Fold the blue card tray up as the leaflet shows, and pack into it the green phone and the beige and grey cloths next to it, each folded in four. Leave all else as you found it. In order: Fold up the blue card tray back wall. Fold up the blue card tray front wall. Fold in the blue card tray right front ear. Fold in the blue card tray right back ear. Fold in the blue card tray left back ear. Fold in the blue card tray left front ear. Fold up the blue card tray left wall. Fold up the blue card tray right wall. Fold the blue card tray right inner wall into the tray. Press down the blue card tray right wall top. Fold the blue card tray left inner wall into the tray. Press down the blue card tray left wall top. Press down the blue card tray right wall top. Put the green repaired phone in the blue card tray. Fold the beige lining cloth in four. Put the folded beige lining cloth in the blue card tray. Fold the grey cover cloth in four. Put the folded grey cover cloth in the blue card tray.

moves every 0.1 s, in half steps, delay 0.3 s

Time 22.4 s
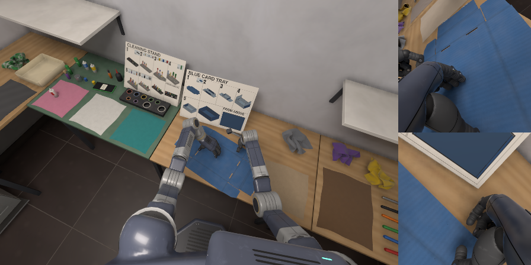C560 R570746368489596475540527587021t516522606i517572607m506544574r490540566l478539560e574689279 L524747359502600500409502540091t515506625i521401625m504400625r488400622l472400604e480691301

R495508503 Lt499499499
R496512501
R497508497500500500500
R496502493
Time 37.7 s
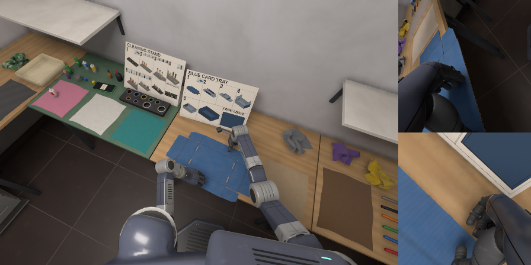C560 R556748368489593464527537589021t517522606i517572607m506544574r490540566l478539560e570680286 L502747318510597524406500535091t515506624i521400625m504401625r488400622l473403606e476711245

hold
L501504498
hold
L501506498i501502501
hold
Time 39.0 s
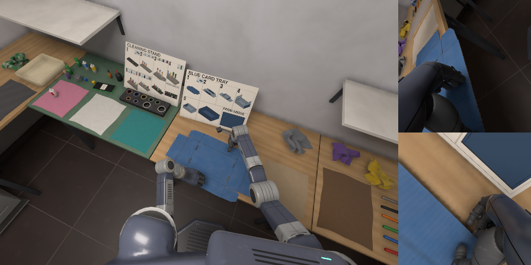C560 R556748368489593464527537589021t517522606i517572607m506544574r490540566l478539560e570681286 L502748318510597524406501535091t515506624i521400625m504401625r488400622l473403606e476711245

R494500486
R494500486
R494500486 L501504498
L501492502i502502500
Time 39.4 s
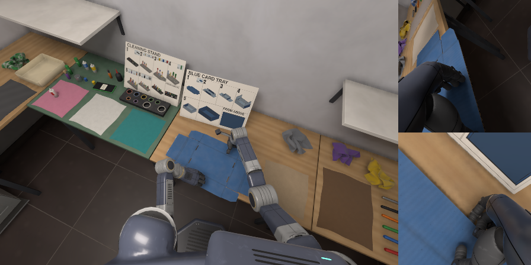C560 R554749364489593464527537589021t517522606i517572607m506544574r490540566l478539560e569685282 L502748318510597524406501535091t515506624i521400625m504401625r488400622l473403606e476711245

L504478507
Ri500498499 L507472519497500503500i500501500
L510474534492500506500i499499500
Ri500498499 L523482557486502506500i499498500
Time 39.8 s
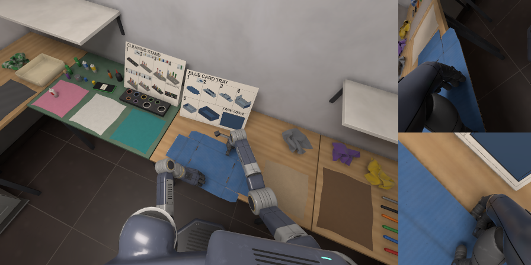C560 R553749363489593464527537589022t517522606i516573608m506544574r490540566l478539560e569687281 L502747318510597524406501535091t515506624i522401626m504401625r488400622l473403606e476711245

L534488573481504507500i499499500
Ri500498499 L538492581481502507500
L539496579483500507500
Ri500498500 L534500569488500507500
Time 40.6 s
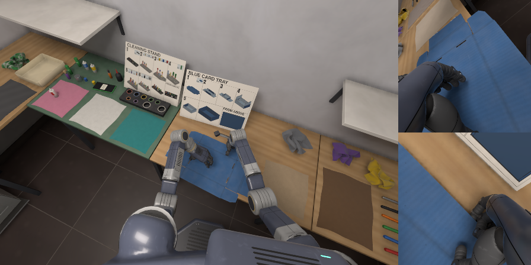C560 R553749363489593464527537589021t517522606i517572608m506543574r490540566l478539560e569687280 L512742343501600504407500537091t515506624i521401625m504401625r488400622l473403606e474704282

L504514501
L501516498
L501518498
Rm500500501 L501518498
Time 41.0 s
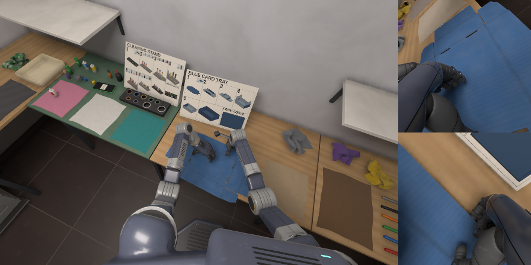C560 R553749363489593464527537589021t517522606i517571608m506544574r490540566l478539560e569687280 L516744350500600500407500535091t515506624i521401625m504401625r488400622l473403606e476700290

Ri500499499 L501516496
Ri500499499m501499500 L501518496
L501522496
L499522498t500499501
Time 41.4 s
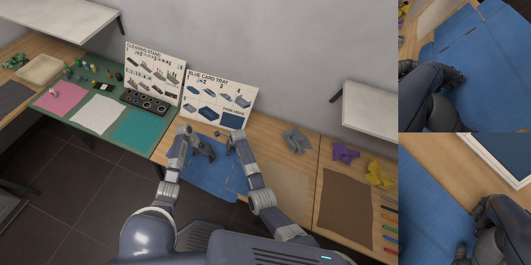C560 R553749362489593464527537589021t517522606i517572608m505544574r490540566l478539560e569687280 L516747350501600500407501536091t515506624i521401625m504401624r488400622l473403606e476700290

Lt499498501m499499502
hold
Lm498498502
Lt498498500m498498502
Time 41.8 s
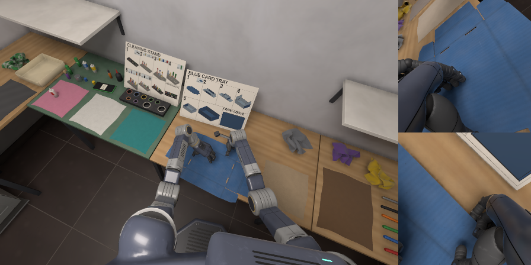C560 R553749362489593464527537589021t517522606i516573608m506543574r490540566l478539560e569687281 L516747350502600501407501536091t516507624i521401626m505401624r488400622l473403606e476699290

R499496496i501497498 L499522496
R497492491 Lm497498502
R496490493
R498488493500502500500 Lt497498501m497498503
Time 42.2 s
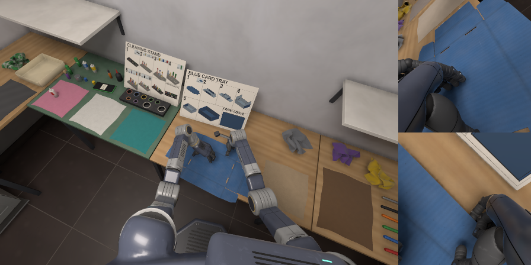C560 R553749362489593464527537589021t517522606i516573608m506543574r490540566l478539560e569687281 L516747350502600501407501536091t516506624i521401626m505401624r488400622l473403606e476699290

R497486491i500494498
R497482491 Lt497497500m496497502
R495480490i501492497 Lm496497502
R495480488m500501500
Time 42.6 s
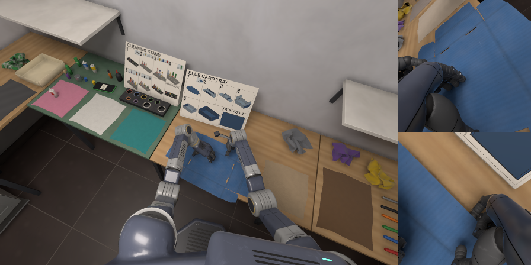C560 R553747361489593465528537588023t517522606i517575608m506543574r490540566l478539560e569689279 L516747350502600500407502536090t516506625i521401626m505401625r488400622l473403606e476699290

R494480486i501491497 Ll499498499
R493480483i501491497m499501501
R493480483i501490496 Lm496497501
R493482481
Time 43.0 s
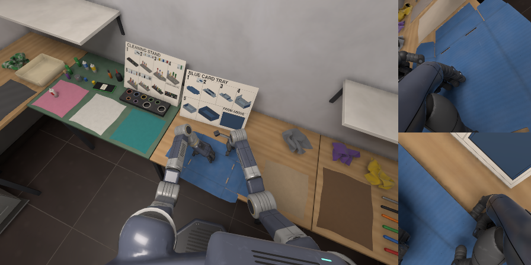C560 R552743359489593465528537588023t517522606i516575608m506544573r490540566l478539560e569690278 L516747350503600500407502536091t515507624i521401626m505401626r488400622l473402606e476699290

R491484481m500500501
R489484480i501493497 Lt498497501
R490486478 Lm496497501
R490488478 Lt498496501
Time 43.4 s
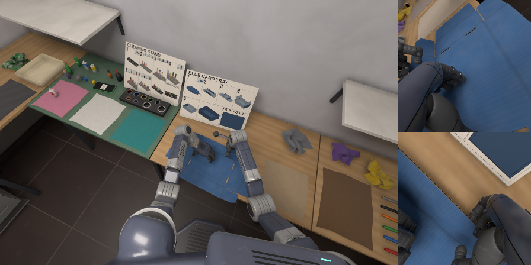C560 R550739356489593465528537588021t517522606i517572607m506544574r490540566l478539560e569692276 L516747350503600500407502536091t515506624i521401626m504401626r488400622l472403606e476699290

R490492478 Lm496496501
R488496478
R488498478
R489500480i501495498
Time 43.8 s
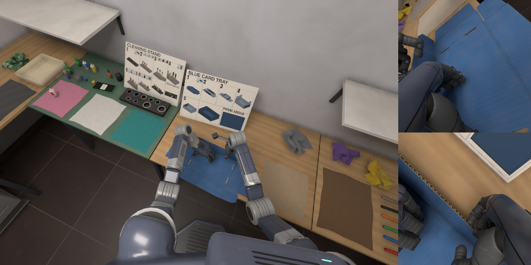C560 R548736352489593465528537589021t517522606i517571607m506544575r490540566l478539560e568694272 L516747350502600500407502536091t515506624i521401626m504401625r488400622l472402606e476699290

R491502483i500496499
R492504485
R493504488i500497500
R493506488
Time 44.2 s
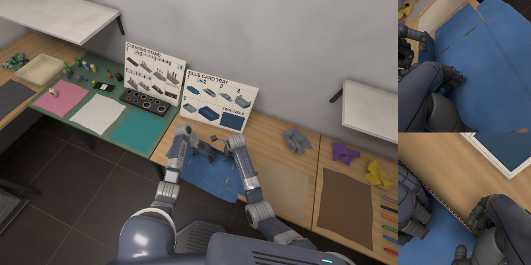C560 R546736348489593465528537589020t517522606i517570606m506544575r490540566l478539560e568696270 L516747350502600500407502536091t515506624i521401626m504401625r488400622l472402606e476699290

Ri500497500
Lm496496501
Ri500497500 Ll499497499
Ri500498500
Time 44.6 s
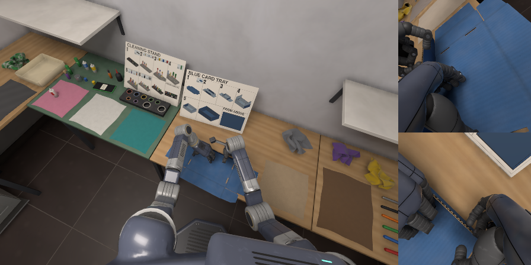C560 R545736346489593465528537589020t517522606i517571607m506544575r490540566l478539560e568697269 L516747350502600500407502536091t514506624i521401626m504401625r488400622l473402606e476699290

Ll499497498
Lt499496501
R497504497i500498500 Lm496496501
R499502502i500499500 Ll498496498
R503502509 Lt500496500l498496498
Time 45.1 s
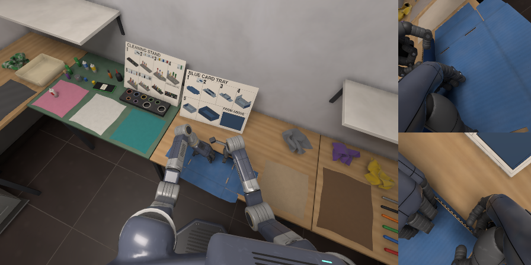C560 R545736346489593465528537589021t517522606i517571607m506544575r490540566l478539560e568697269 L516747350502600500407502536090t514506624i521401626m504401625r488400622l472400605e476699290

R507502517i500499500 Ll500500501
R511502520 Lm497496501
R511504520
R511506518i500500501 Lt500496501l501502501
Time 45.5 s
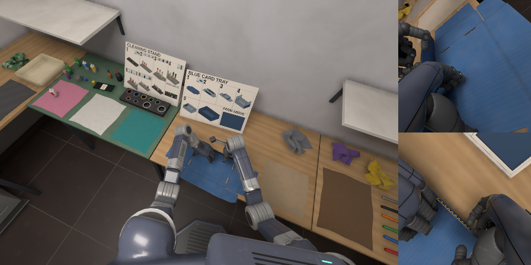C560 R546736348489593465528537589021t517522606i517571607m506544575r490540566l478539560e568696271 L516747350502600500407502536090t514506624i521401626m504400625r488400622l471396602e476699290

R509508513
R507508511 Ll500501501
hold
hold
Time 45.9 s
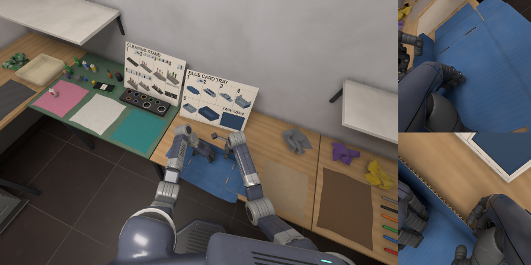C560 R548736353489593465528537588021t517522606i517571608m506544575r490540566l478539560e568693274 L516747350502600500407502536091t515506624i521401626m504400625r488400622l472399604e476699290

hold
hold
R505500506i500500499
R507498512
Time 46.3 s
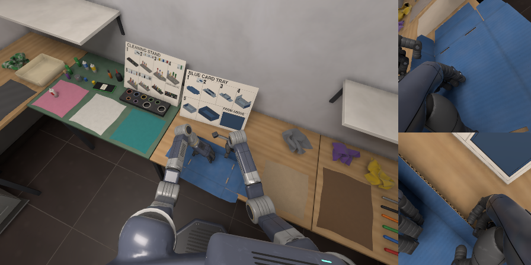C560 R549737354489593465528537588021t517522606i517572608m506544575r490540566l478539560e568693274 L516747350502600500407502536091t515506624i521401626m504400625r488400622l472401605e476699290

R509498517 Lt500496501
R510498516
R505498510
hold
hold
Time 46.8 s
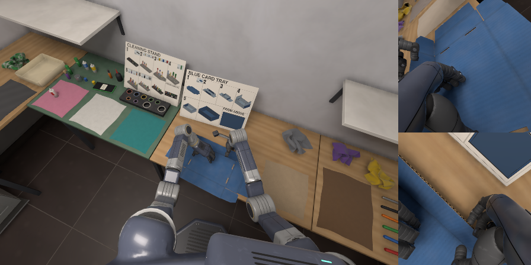C560 R550737356489593464528537588021t517522606i517572608m506544575r490540566l478539560e569691276 L516747350502600500407502536091t515506624i521401626m504400625r488400622l472401605e476699290

hold
hold
hold
R501502502
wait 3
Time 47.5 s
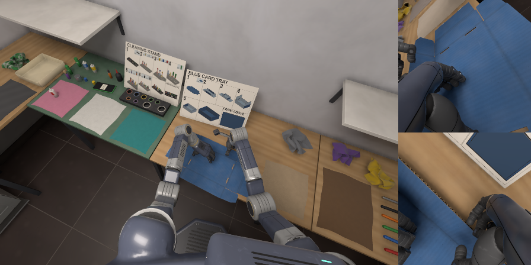C560 R551736357489593465528537588021t517522606i517572607m506544575r490540566l478539560e569690277 L516747350502600500407502536091t515506624i521401626m504400625r488400622l472401605e476699290

L501514496
R501502498 L501506496m497496500
R501502498 L502498494t501497501m497496500
R501502498 L500492492
Ri499499501 L495492482501504502500t501499500m500499500
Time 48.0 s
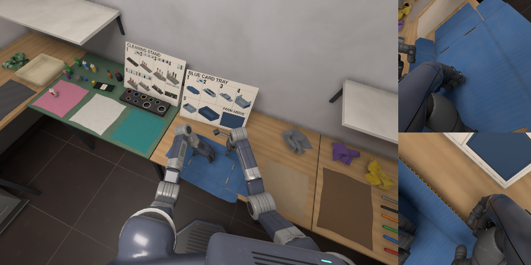C560 R551737358489593465528537588021t517522606i517572607m506544575r490540566l478539560e569690277 L516747350502600500407502536090t515505625i521401626m503400626r488400622l472401605e476699290

R500500494i500500501 L485494473499506502500t500502500m502503500
R500502494 L483498468499506502500t500503499m503504500
Ri500500499 L486500471500506500500
R501502498 L493504483500504500500
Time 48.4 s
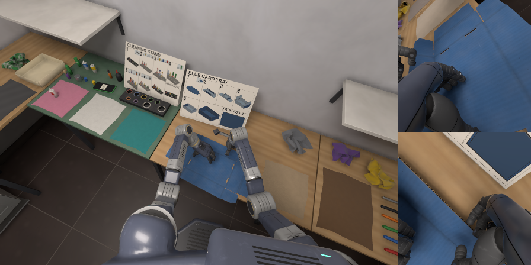C560 R551737358489593464528537588021t517522606i517572608m506544575r490540566l478539560e569691277 L515746348500600500407500538089t515502625i521401626m501396625r488400622l472401605e475701287

R501504498 L498508493
L499512496
R499502496 L499514496
L499518496
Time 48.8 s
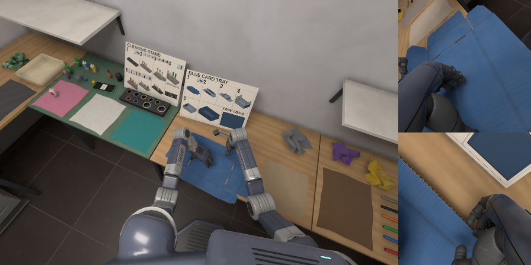C560 R550738357489593464528537588021t517522606i517572607m506544575r490540566l478539560e569691277 L512746343500600500409500541090t515505625i521401626m504400625r488400622l472401605e474703284

L499522496
R497498491i500500501
R493494483 L499522498
R490490478 Lt499500500m500500502
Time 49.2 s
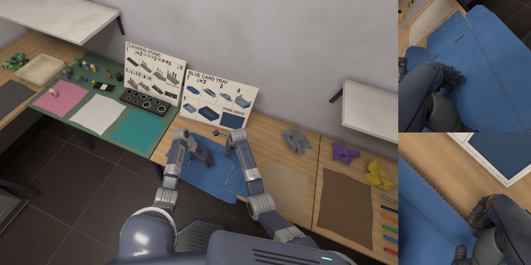C560 R550738357489593465528537588021t517522606i517572607m506544575r490540566l478539560e569691276 L512747343501600500409501541090t515506624i521401626m504400624r488400622l472401605e474703284

R490490478i500498500
R489494476
R487496473
R485500473
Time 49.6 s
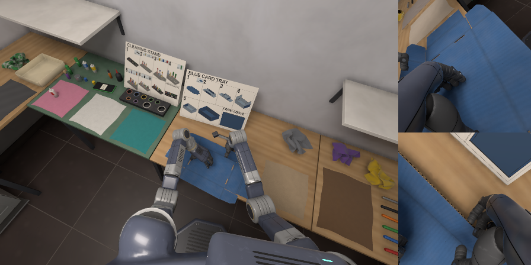C560 R549736353489593465528537589022t517522606i516574608m506544575r490540566l478539560e568694273 L512747343501600500409501541091t516506624i521401626m504401624r488400622l472401605e474703284

R487502475i501497499 Lm499500503
R488508478
R489512480 Lt498499501
R489514482i500496499 Lm499499502
